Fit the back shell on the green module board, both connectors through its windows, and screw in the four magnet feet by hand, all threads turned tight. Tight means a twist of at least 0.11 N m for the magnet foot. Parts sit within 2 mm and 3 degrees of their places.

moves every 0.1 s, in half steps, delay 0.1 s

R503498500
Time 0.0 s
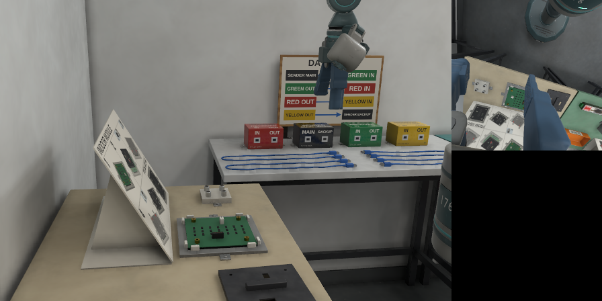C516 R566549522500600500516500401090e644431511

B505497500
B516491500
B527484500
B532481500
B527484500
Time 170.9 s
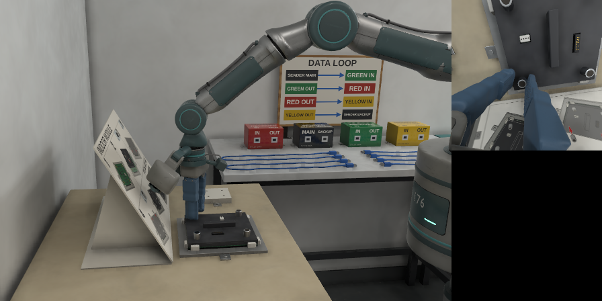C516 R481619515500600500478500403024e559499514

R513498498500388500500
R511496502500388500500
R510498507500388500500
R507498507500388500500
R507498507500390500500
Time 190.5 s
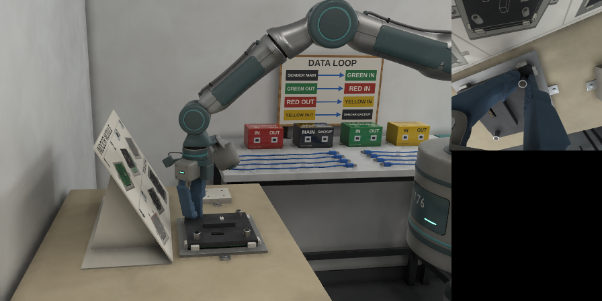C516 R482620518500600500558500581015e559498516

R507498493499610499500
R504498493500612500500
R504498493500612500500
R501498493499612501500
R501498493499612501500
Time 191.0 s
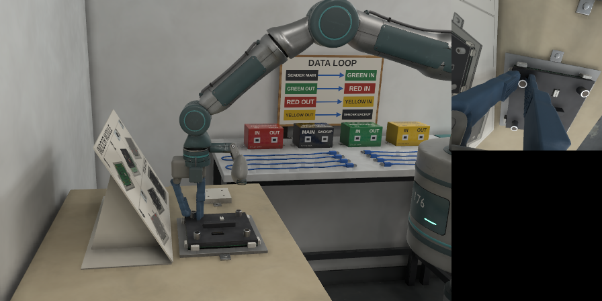C516 R483620517501600501600500492015e560498514

R500498494499612501500
R498498496499612501500
R498496496499612501500
R497496497501612501500
R497496497501612501500
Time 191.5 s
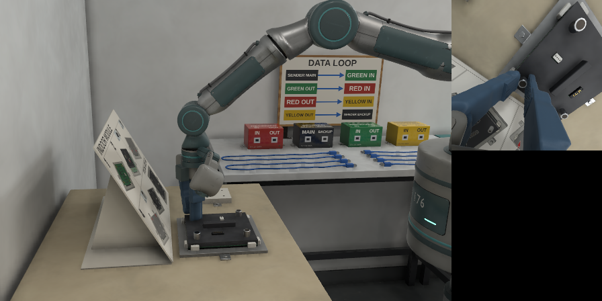C516 R482620515501600500545500411015e559499514

R497496500501612501500
R497496500500604500510
R500496500500566500509
R503498500501524501500
R503498500
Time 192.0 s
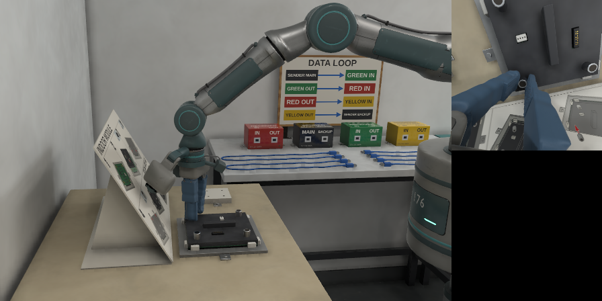C516 R480620515501600500459500409019e559500514

R503496500501492501500
R506496497500454500500
R508498494500412500500
R510498495500392500500
R510496498500388500500
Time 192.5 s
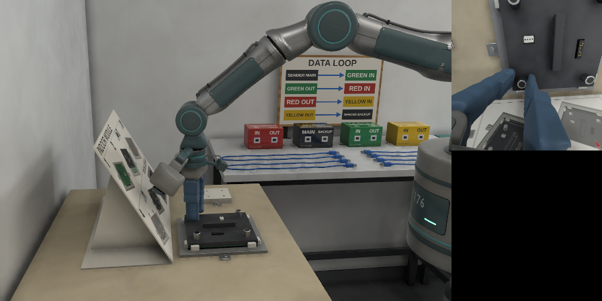C516 R481620515500600500488500401024e559499513

R511496502500388500500
R512496505500388500500
R510498507499388499500
R507496507499388499500
R506498508500388500500
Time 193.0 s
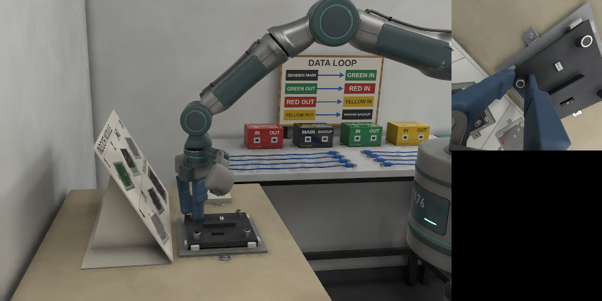C516 R483620515500600500579500438024e560497514

R505496510500388500500
R503498508500388500500
R500498508500388500500
R499498507501388501500
R496496507501390501500
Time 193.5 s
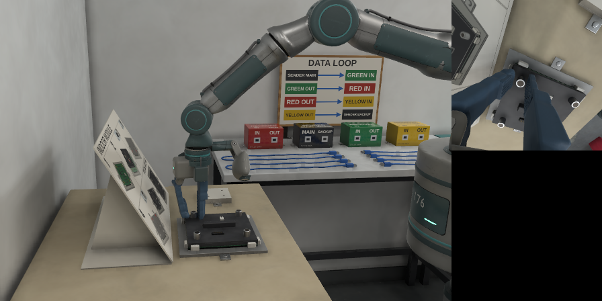C516 R483620518500600500593500535024e560497516

R493496504500390500500
R493498502500396500488
R497498497500434500500
R500496497501474501500
hold
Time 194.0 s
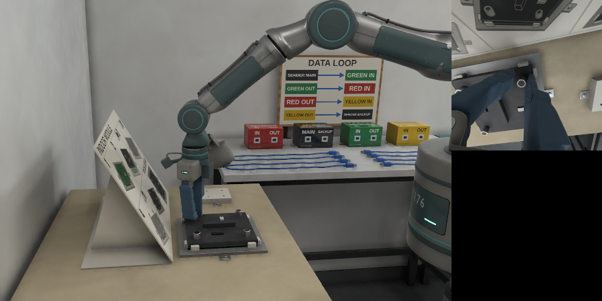C516 R482620519501600500531500595018e559499516

R503498500
hold
R503498500500502500496
hold
hold
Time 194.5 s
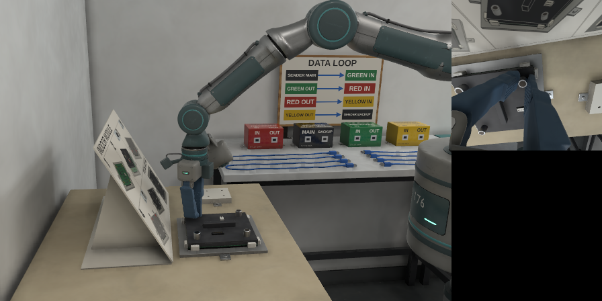C516 R481620519500600501529499596015e559499516

R504498498499546501500
R508498497499590501500
R508498494500610500500
R508498494499612499500
R507498493499612499500
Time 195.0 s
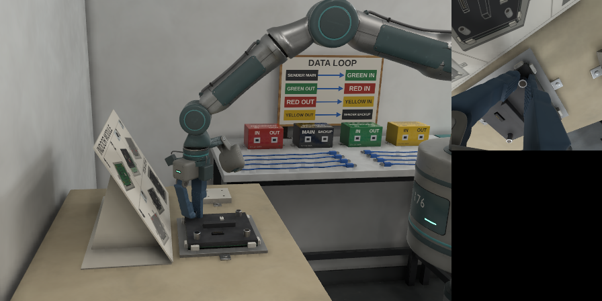C516 R482620518500600501566500575015e560498515

R504498493497612500500
R504498493499612501500
R501498493500612500500
R501498493500612500500
R500498494499612501500
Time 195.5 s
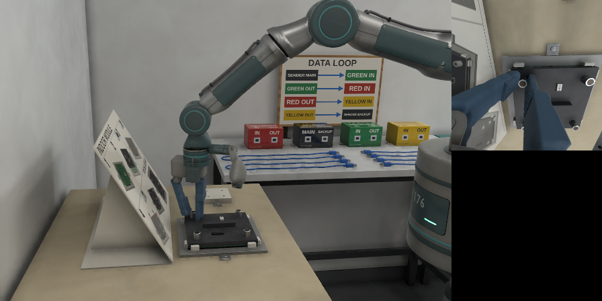C516 R483620517500600501598500482015e560498514

R498498496499610501500
R498498496499610501500
R497496497501612501500
R497496497501612501500
R497496500501612501500
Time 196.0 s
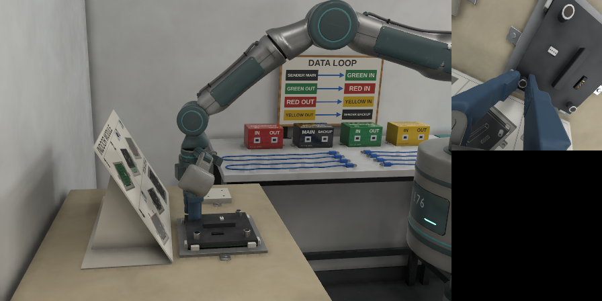C516 R481620515501600500527500404015e559499514

R497496500500606500510
R500496500500568500509
hold
R501498501
R503498500501492501500
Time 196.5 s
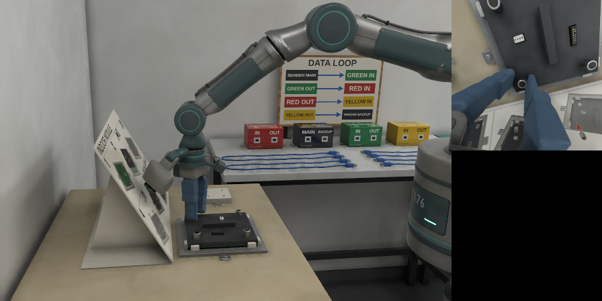C516 R480620515501600500457500410024e559500514

R506498497501454501500
R508496494500412500500
R511496494500392500500
R511498497500388500500
R511498502500388500500
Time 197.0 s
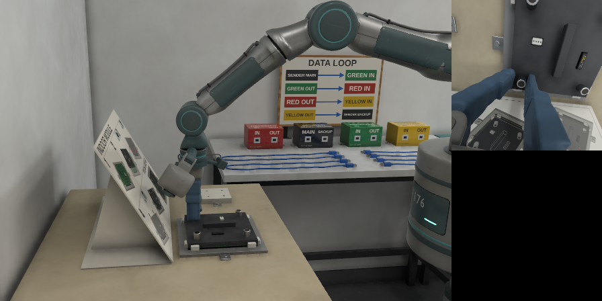C516 R481620514500600500508500400024e559499513

R510496504500388500500
R510496507500388500500
R509496508500388500500
R506498508500388500500
R505498510500388500500
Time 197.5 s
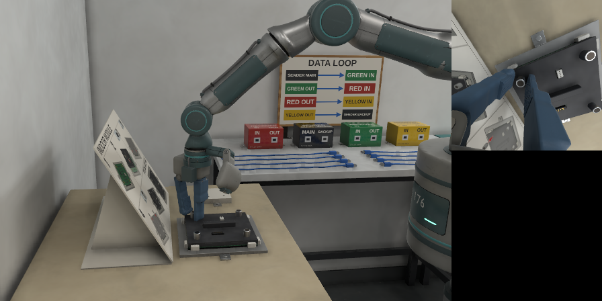C516 R483620516500600500585500447024e560497514

R503498508500388500500
R500496508500388500500
R499496507501390499500
R496498507503390500500
R493498504501388501500
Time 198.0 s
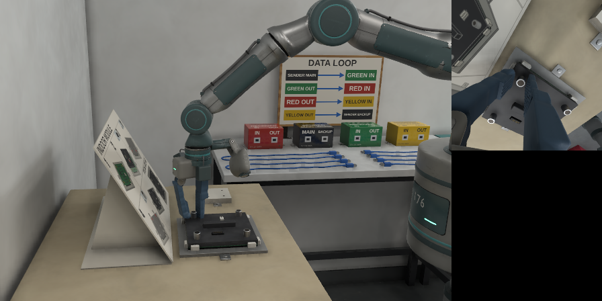C516 R483620518500600500585500553024e560497516

R493496502500396500488
R496498499500434500500
hold
R503498497500496500500
hold
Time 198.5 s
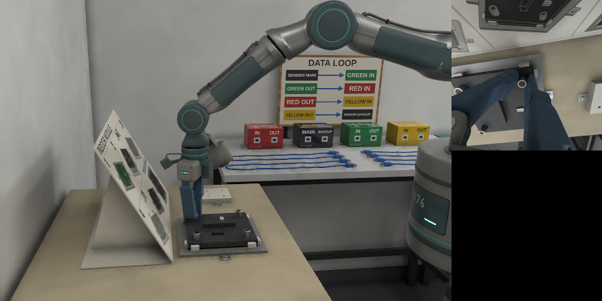C516 R481620519500600500530500595015e559499516

hold
R504496501499500501496
hold
hold
R507496498500546500500
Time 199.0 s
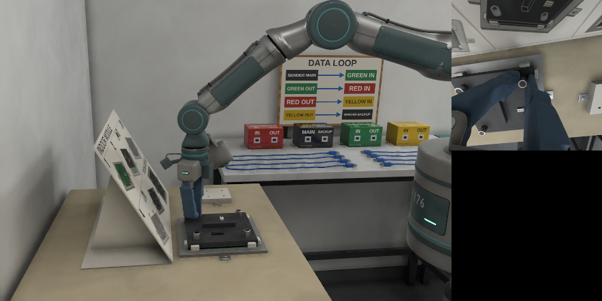C516 R481620519500600500529500596015e559499516

R510496495500592500500
R508496494500612500500
R508496494499612499500
R507498493497612500500
R505496491499612501500
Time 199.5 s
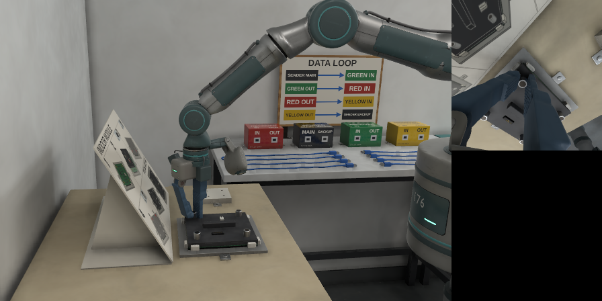C516 R482620518500600501586499552015e559498515

R503496491500612500500
R503496491500612500500
R501498493499612501500
R498498493499612501500
R498498493499612501500
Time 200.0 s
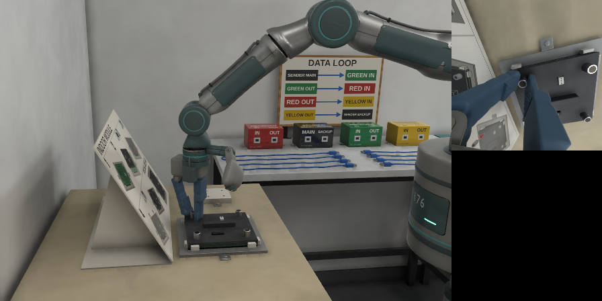C516 R483620516501600500588500453015e559498514

R497496494501612501500
R496496496501612501500
R496498499500612503500
R496498499500612503500
R496496502501604501510
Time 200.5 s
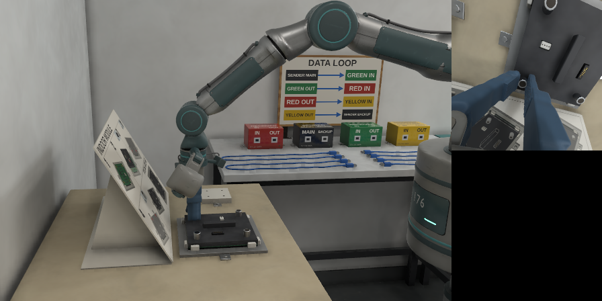C516 R481620515501600500506500400015e559499514

R499496501500566500509
R501496501501524501500
hold
R503498500501490501500
R506498497500454500500
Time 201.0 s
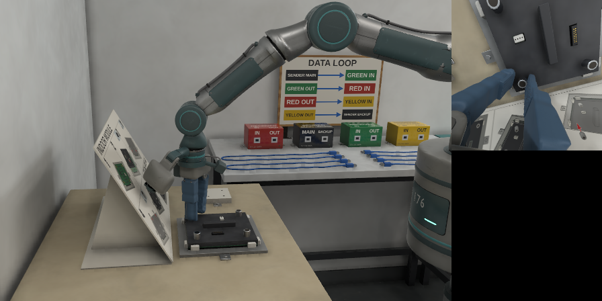C516 R480620515500600500457500410024e559500514

R508498494500412500500
R511496494500390500500
R511496497500388500500
R511496502500388500500
R512498505500388500500
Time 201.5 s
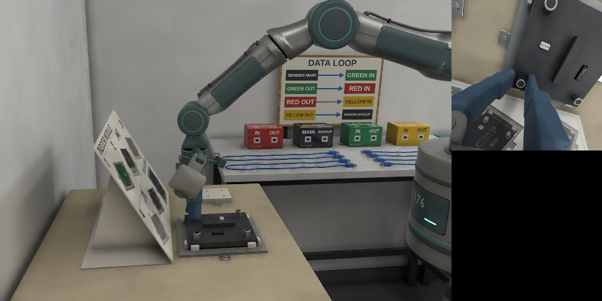C516 R482620514500600500528500404024e559498513

R510498507500388500500
R507496507500388500500
R506496508500388500500
R505498510500388500500
R503498508500388500500
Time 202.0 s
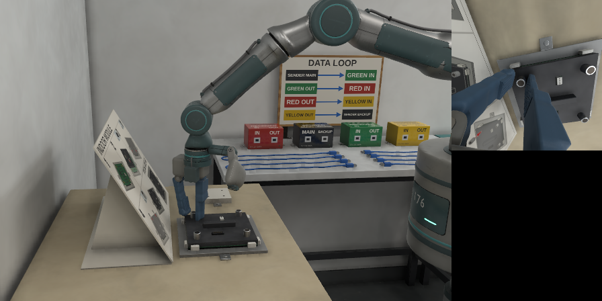C516 R483620516500600500597500475024e560497515

R500498508501390501500
R497496509501390501500
R496496507501388501500
R494498503500388500500
R494498500500396500488
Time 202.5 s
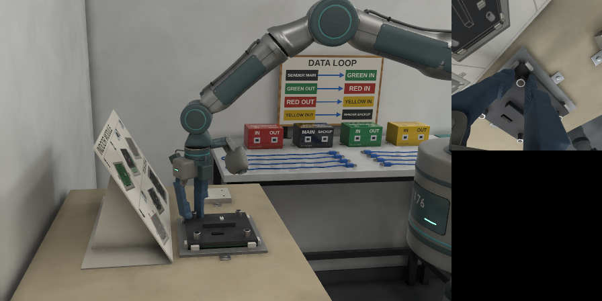C516 R483620519500600500572500570024e560497516

R497498500501434501500
R499498499501474501500
hold
hold
R503496500500502500496
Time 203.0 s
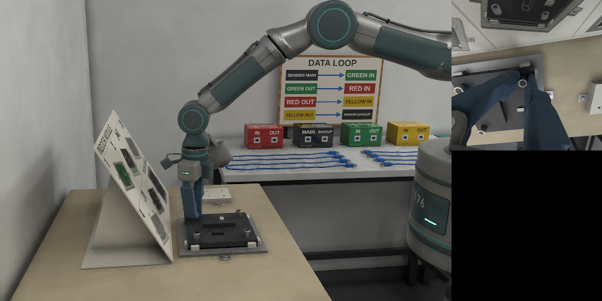C516 R482620519500600500529499596015e559499516

hold
hold
R504496498499546501500
R507496496499592501500
R507496496500612500500
R505498494499612499500
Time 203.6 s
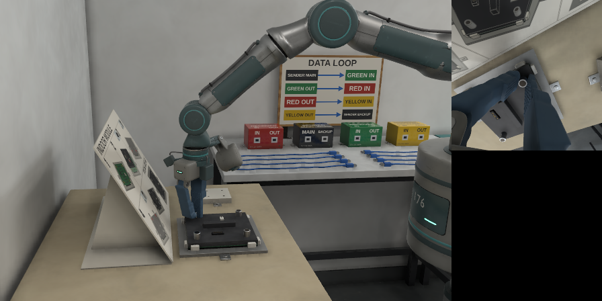C516 R482620518500600501558500581015e559498515

R505498494497612500500
R504496493499612501500
R504496493499612501500
R501496493499612501500
R501496493500612500500
